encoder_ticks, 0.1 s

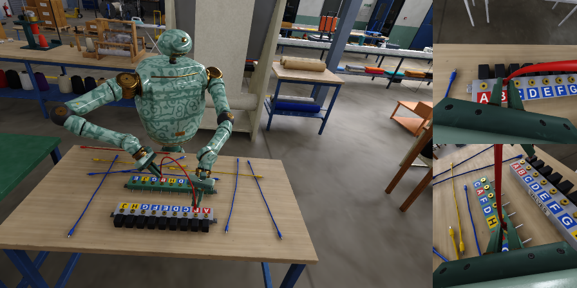R joints 62 73 -100 133 28 -34 55, 367 -196 95, 50 50 -71, 71 -70 0, 11. L joints 67 -6 -74 49 67 -56 24, 613 -113 98, 44 -42 -79, -70 -71 -1, 12. Torso joints 404. Base. Camera 1209 -423 870, -70 45 -56, 48 87 9
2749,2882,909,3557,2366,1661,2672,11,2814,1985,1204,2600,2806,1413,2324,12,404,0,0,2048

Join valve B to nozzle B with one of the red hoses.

2730,2870,914,3543,2342,1665,2684,0,2809,1974,1206,2566,2809,1434,2294,0,404,0,0,2048
